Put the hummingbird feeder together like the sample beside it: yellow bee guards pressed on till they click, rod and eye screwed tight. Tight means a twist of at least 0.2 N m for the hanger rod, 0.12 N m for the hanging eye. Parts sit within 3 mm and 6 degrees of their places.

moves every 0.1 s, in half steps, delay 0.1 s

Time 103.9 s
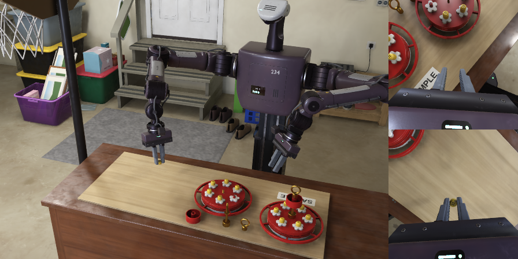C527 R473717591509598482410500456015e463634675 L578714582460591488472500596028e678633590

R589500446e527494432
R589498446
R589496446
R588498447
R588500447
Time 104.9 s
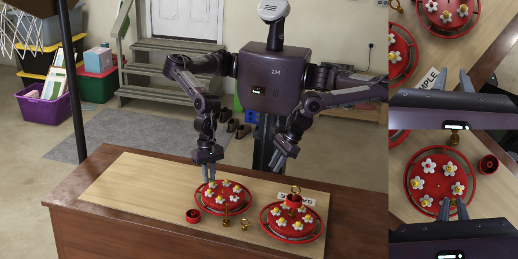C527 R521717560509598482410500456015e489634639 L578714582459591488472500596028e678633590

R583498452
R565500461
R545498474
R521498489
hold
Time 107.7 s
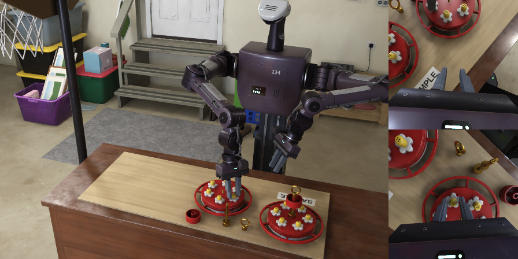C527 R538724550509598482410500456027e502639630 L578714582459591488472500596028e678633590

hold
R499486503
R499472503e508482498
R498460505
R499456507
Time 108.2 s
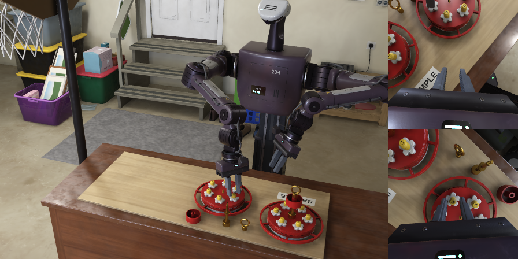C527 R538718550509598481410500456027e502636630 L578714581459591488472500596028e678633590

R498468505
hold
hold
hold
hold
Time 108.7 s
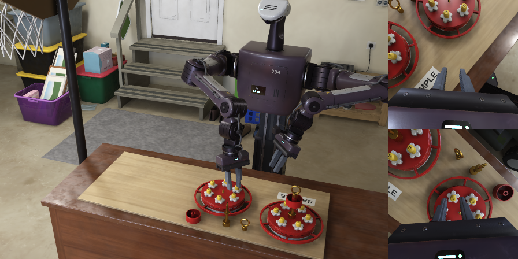C527 R538715550509598482410500456027e502634630 L578714581459591488472500596028e678633590

hold
R500498504
R502498504
hold
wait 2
B500499497
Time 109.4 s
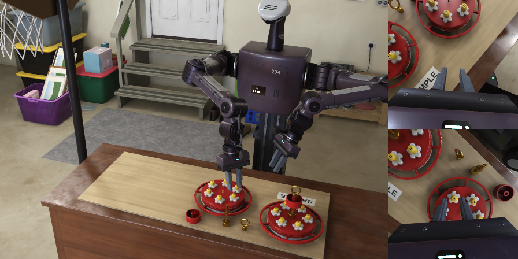C527 R538715550509598482410500456027e502634630 L578714582459591488472500596028e678633590

B501496486
B503492470
B504488454
B504485442
B504483436
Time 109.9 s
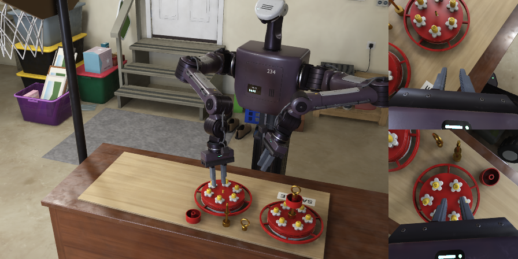C527 R515715559507598481405500468027e490634644 L559714585458591494485500599028e658633580

B504483438
R505496506 B504485445
B503489457
B502493474
B500497491
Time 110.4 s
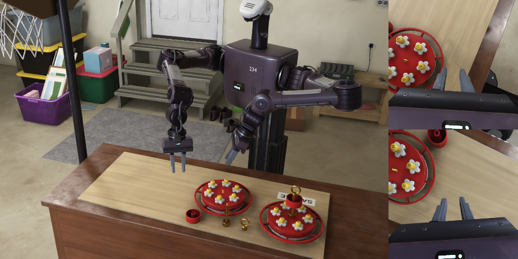C527 R485714578503598479401500486027e476634665 L532714595458591501503500600028e631633572

hold
hold
hold
hold
hold
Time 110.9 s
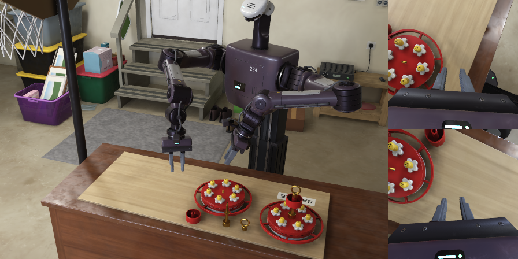C527 R486715577503598480401500486027e476634665 L533714595458591502503500600028e631633572

hold
hold
hold
hold
R487498518 L500496487500500491472
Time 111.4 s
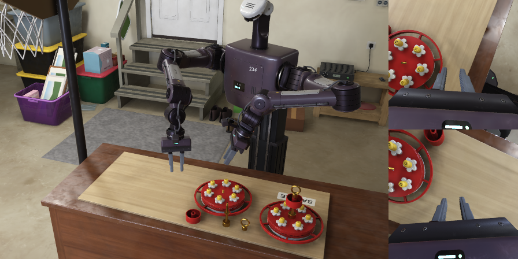C527 R485715577503598480401500486027e476634665 L533714595458591501503500600028e631633572

R468500535 L499494469499500480500
R452500550 L496494454499500471500
R443500559 L496498445498500465500
R442500562 L499500442498500462500
R446500560 L502500443498500462500
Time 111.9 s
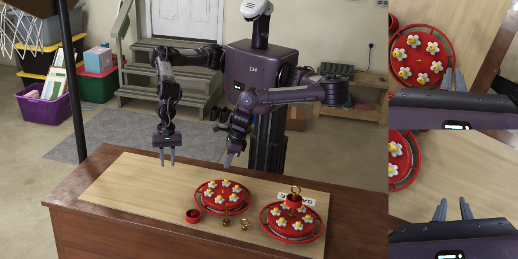C527 R473715590503598479401500486027e465634677 L532714581484599501503500600000e615627571

R459500546e478496536 L503498453499500471500
R474500532 L502498470499500480500
R489498517 L505498484497500490500
L504498495498500496500
hold
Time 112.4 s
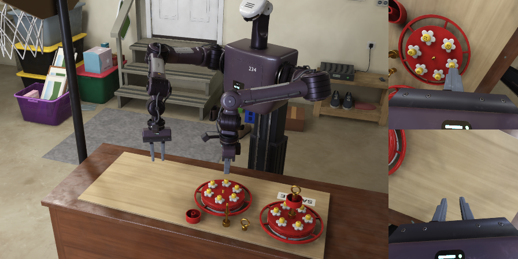C527 R466715597503598479401500486027e461633684 L533714574500600500503500600000e604624572

hold
hold
hold
L499500503
L498500505
hold
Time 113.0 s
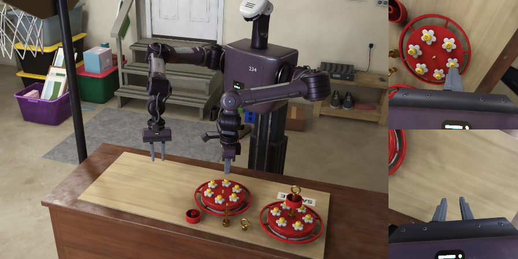C527 R466715597503598480401500486027e461633684 L533714573500600500503500600000e604624572

hold
hold
L502514499
L503528496
L502530499e488508499
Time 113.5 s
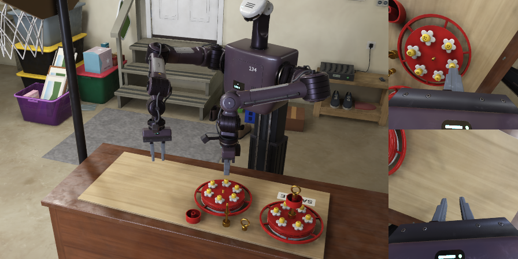C527 R466715597503598480401500486027e461633684 L533717573500600500503500600000e603625571

L500526500
L501528502
L504530503
L504524503
hold
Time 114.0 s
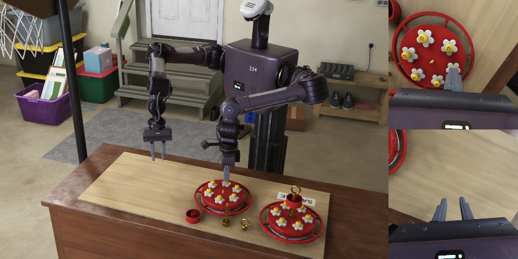C527 R466715597503598479401500486027e461633684 L532721573499600499503501600000e602627571

hold
hold
L504506503
L498490501
L469486493
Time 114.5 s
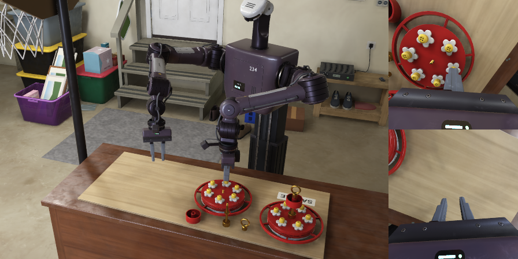C527 R466715596503598480401500486027e462634684 L532721573500600500503500600000e602626571

L441486490
L440496493
L455508496
L478520498
L496526500
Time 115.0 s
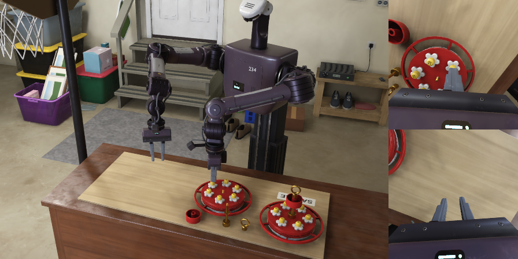C527 R466715597503598479401500486027e461633684 L519721570500600500503500600000e590627574

L503526501
hold
hold
hold
L504506500e496496502
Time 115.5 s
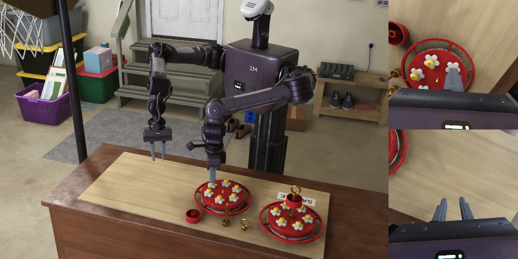C527 R466715597503598479401500486027e462634684 L519721570500600500503500600000e589628574

L502490495
L492486468
L486486442
L487496446
L490508460
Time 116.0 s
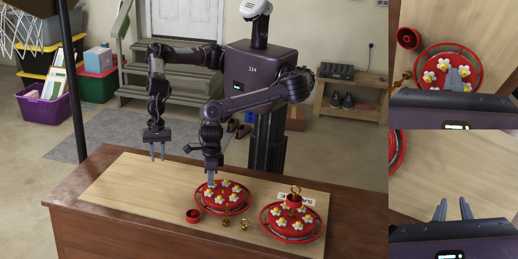C527 R466715597503598480401500486027e461633684 L516720560500600500503500600000e586627575

L494520480
L499526494
L503526501
hold
hold
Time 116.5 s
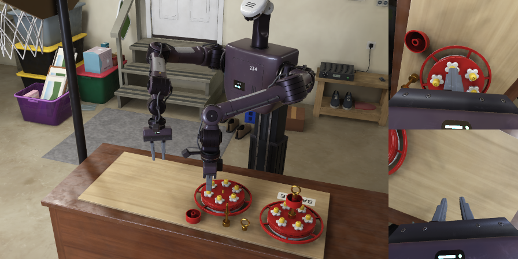C527 R466715597503598479401500486027e461633684 L515721557499600500503500600000e584629575

hold
L502506499
L506490495
L527486474
L548486457e530488493
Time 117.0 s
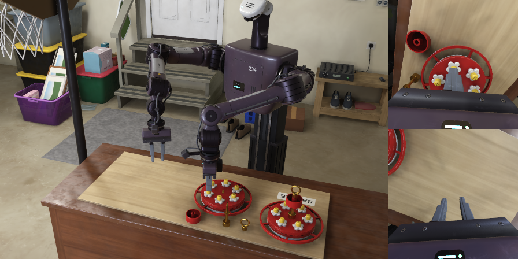C527 R465716596503598480401500486027e461633684 L517720554500600500503500600000e586628574

L548496459
L537506472
L518520486
L504528495
L500526500
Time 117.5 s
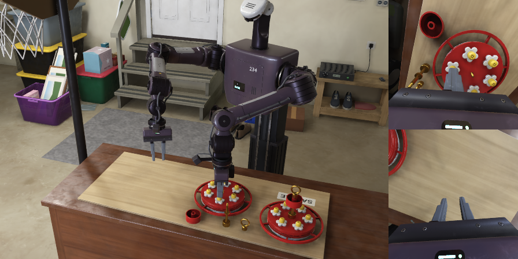C527 R466715597503598479401500486027e461633684 L525721547499600500503500600000e591628573

hold
hold
L501524502
L501522502
L501506502
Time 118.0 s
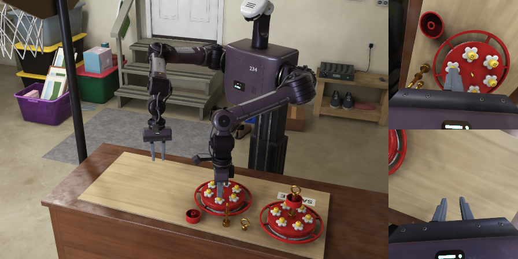C527 R466715597503598479401500486027e462634684 L525721547500600500503500600000e591628573

L506490503
L534486509
L564488519
L567496521
L551506516
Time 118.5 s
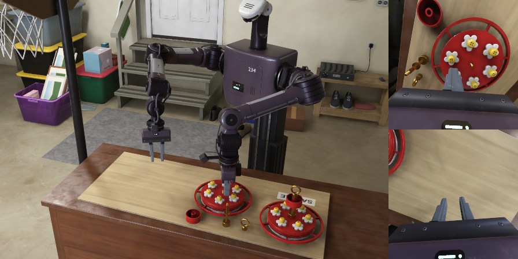C527 R466715597503598480401500486027e461633685 L535720549500600500503500600000e603627571

L524520508e508504498
L504528503
L498524501
L498524501
hold
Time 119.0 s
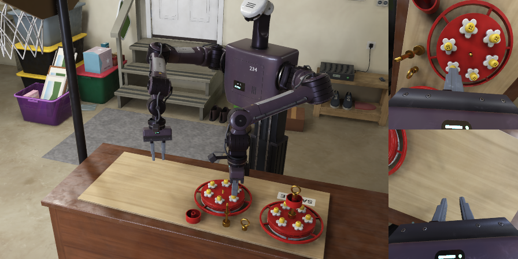C527 R466715597503598479401500486027e462634684 L538721550500600499503501600000e605627571

hold
L498506501
L501490506
L510486536
L521488566
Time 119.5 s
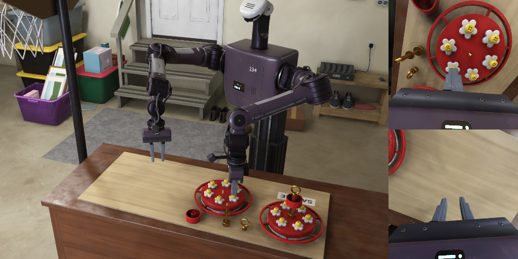C527 R465716596503598480401500486027e461634684 L538720553500600500503499600000e607626571

L524496567
R504496507 L517504550
L507520526
L499530507
L498526501
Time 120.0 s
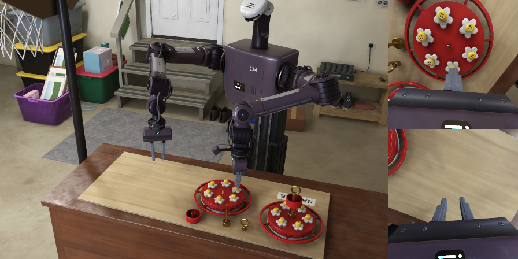C527 R466715597503598479401500486027e461633684 L542721563500600499503501600000e611627571

hold
hold
hold
L500504500502500499540e494494501
L499480498502498499500
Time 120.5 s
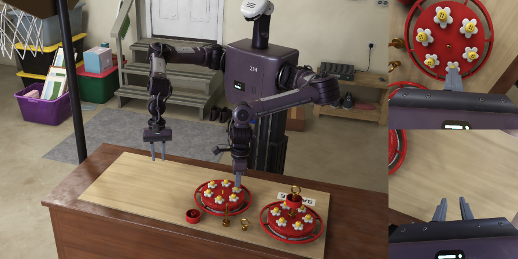C527 R466715597503598480401500486027e462634684 L542721563500600500503500600000e611626571

L493456486500486500500
L491440473498470501500
L488450459498454501500
L483470446500444500500e460486505
L477488435500440500500e447488507
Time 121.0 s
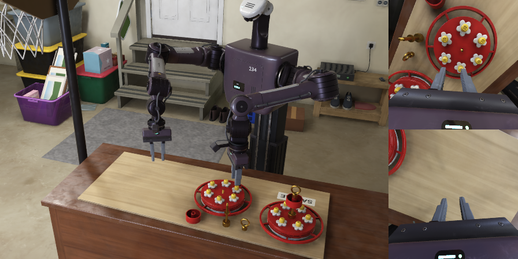C527 R466715597503598479401500486027e461633684 L539710553500600500471500596040e608622572

L474494432500438500500e446500505
L475498434500436500500
L478498437498438501500
L480498440498440501500
L481498442498442501500
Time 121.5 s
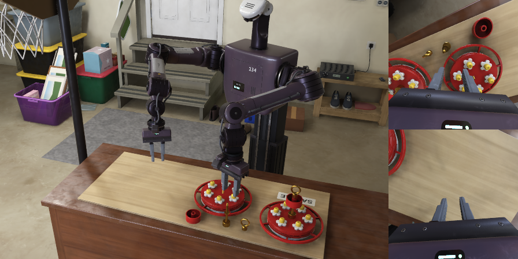C527 R466715596503598480401500486027e461633684 L532710534500600500422500563040e595625573

L484498456500454500500
L490498472499470498500
L495498487497486499500
L502498499498496501500
hold
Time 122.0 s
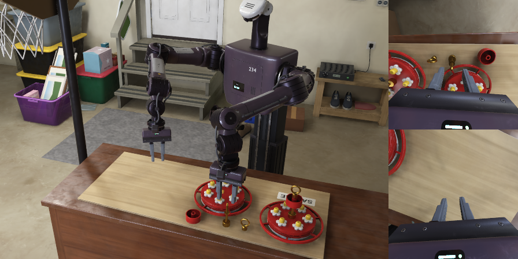C527 R466715597503598480401500486027e461633684 L529710526500600500409500541040e586629574

hold
hold
L500500504
L500504504500496500500
L502510504500488500500
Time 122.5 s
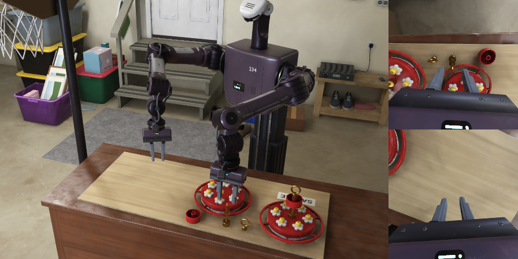C527 R466715597503598480401500486027e461633684 L529710526500600500408500540040e586629574

L506520503500482500500
L506530503500476500500
L506544503500480500500
L504560503500490500500
L502570504e482538500
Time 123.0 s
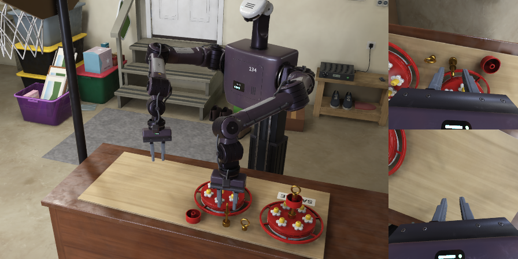C527 R466715597503598480401500486027e461633684 L530721526500600501403500525040e586635573

L500568504e484534499
L501554506498500501500
L503536505
L503518505
L502504504
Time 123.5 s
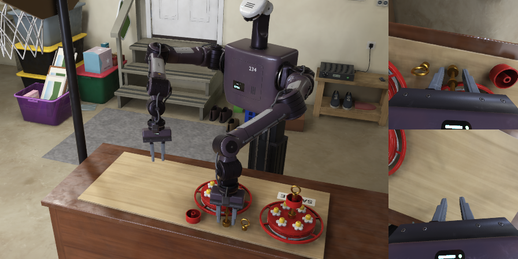C527 R466715597503598480401500486027e461633684 L529734526500600500403500524040e585641573

hold
hold
hold
L503502505500500500460
hold
hold
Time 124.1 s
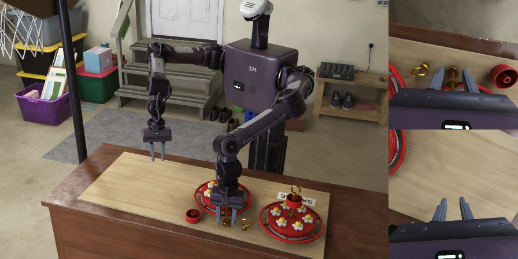C527 R466715597503598480401500486027e461633684 L529734526500600500403500524040e585641573

hold
hold
hold
hold
hold
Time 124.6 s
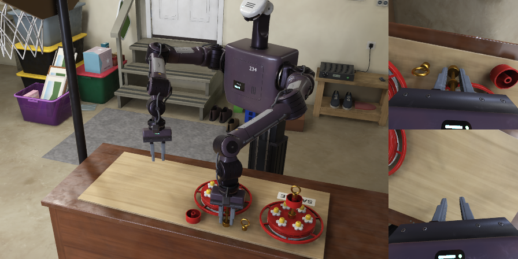C527 R466715597503598480401500486027e461633684 L530734526500600499403500524025e585641573

L501494506
L501476506
L501452506
L502430512
L504422529
L502426551502502499500
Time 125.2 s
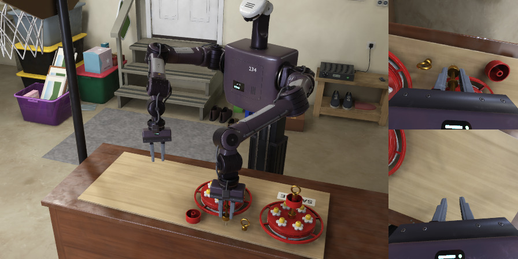C527 R466715596503598480401500486027e461633684 L529723527499600500403500524025e589634572

L500444572e522456504
L499468589500502500500e524460503
L498488596499504498500e523478501
L498496596e515494499
L500498581502502499500e508502498
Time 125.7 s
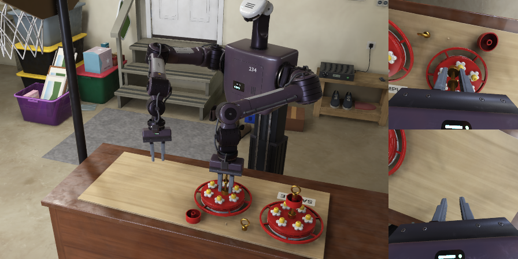C527 R466715597503598480401500486027e461633684 L529713549500600499404500527025e598626572

L500498561e500500500
L500498538
L500498518
hold
hold
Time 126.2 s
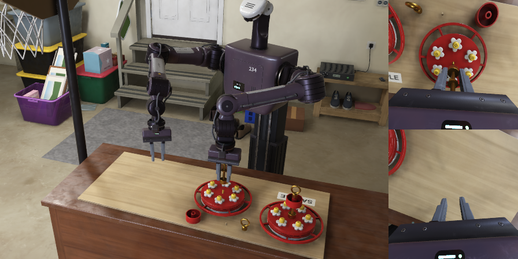C527 R466715597503598480401500486027e461633684 L529713560500600500404500528025e600625572

hold
hold
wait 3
L501510502
L501522502
L501530502
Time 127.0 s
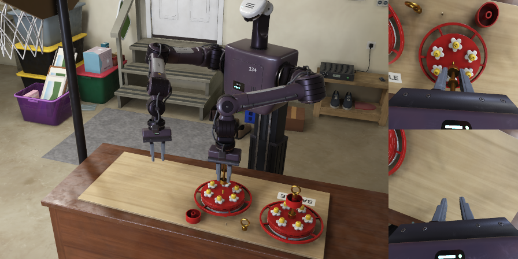C527 R466715597503598480401500486027e461633684 L529715560500600500404500528025e599627572

L501532502
L501526502
L502518504
L502512504
L502512504
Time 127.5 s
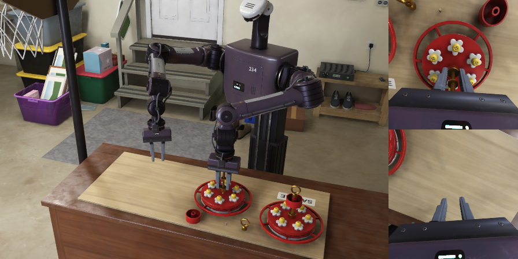C527 R466715597503598480401500486027e461633684 L529722560500600500404500528025e599630571

hold
hold
L500500504500518500500
L500498504500538500500
L500498504501568502500e489484506
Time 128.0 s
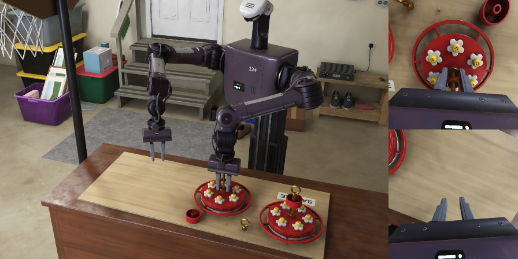C527 R466715597503598480401500486027e461633684 L529723560500600500407500537025e598630571

L502498504500596500500
L502498504500608500500
L501498502500608500500e484482508
L501498502500608500500
L501498502500610500500e488494504
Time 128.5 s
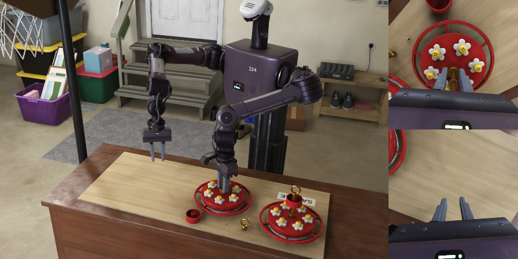C527 R466715597503598480401500486027e461633684 L529723560500600500472500596025e597624573

L501498502500610500500
L501498502500608500500e491504500
L501498502500608500500
L501498502500610500500e494502501
L501498502500610500500e493508499
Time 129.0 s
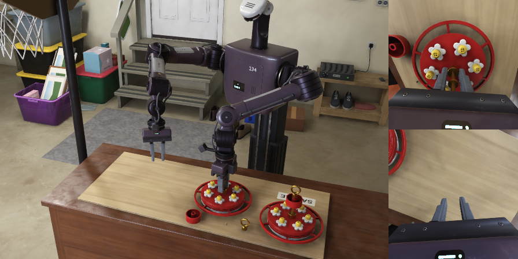C527 R466715597503598480401500486027e461633684 L529723560500600500569500573025e597624573

L501498502500610500500
L500498500500610500500e491504500
L500498500500608500500
L501498502500608500500e491506500
L501498502500610500500
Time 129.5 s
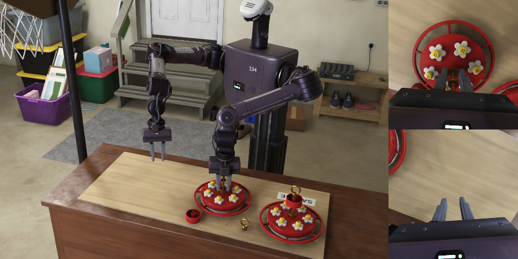C527 R466715597503598480401500486027e461633684 L529723560500600500597500478025e597624573

L501498502500610500500e493506499
L499498503498610501500
L502498504500608500500e496504500
L500498504500610500500
L500498504500610500500e496504500
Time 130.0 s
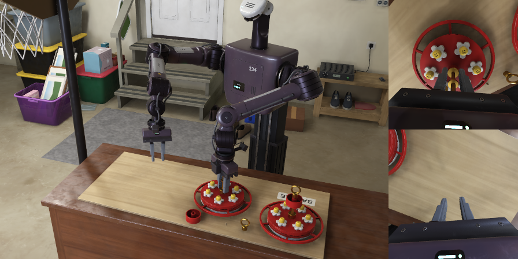C527 R466715597503598480401500486027e461633684 L529723560500600500530500405025e596624573

L500498504500610500500
L502498504500608500500e493506499
L502498504500610500500
L504498503500610500500e493506499
L504498503500608500500
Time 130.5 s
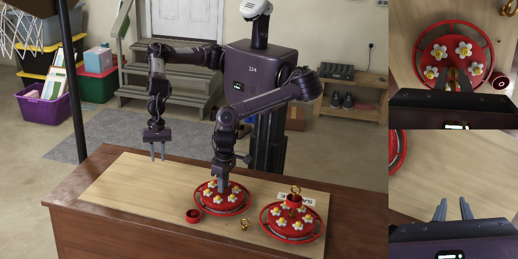C527 R466715597503598480401500486027e461633684 L528723560500600500432500426025e596624573

L504498503500608500500
L504496503500602500500
L504496503500564500500
hold
hold
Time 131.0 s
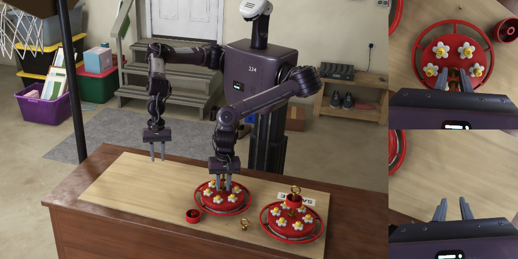C527 R466715597503598480401500486027e461633684 L528723560500600500400500497025e596621574

L501496502500500500500
hold
L502498504500500500510
L502498504500500500509
hold
hold
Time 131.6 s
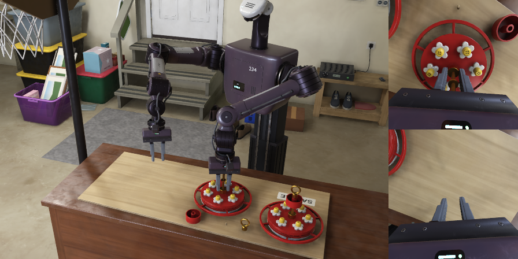C527 R466715597503598480401500486027e461633684 L529723560500600500400500497033e595621574

L501498502500498500500
L501498502500484500500
L502498504500464500500
L502498504500432500500
L501498502498404501500
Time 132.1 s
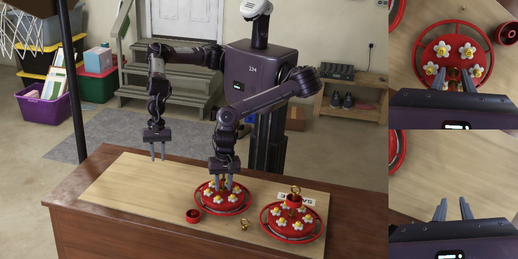C527 R466715597503598480401500486027e461633684 L529723560500600500403500477034e596622573

L503500501500392500500
L501498502500390500500
L501498502500390500500
L502498504500392500500
L502498504500392500500e492518497
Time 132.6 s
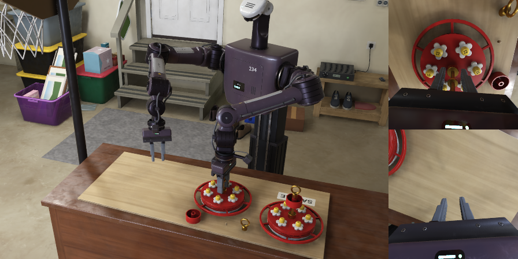C527 R466715597503598480401500486027e461633684 L528723560500600500469500405034e598629571

L501498502499390498500
L501498502500390500500e491506500
L502500504498390501500
L502498504498390501500e492496502
L502500504500390500500
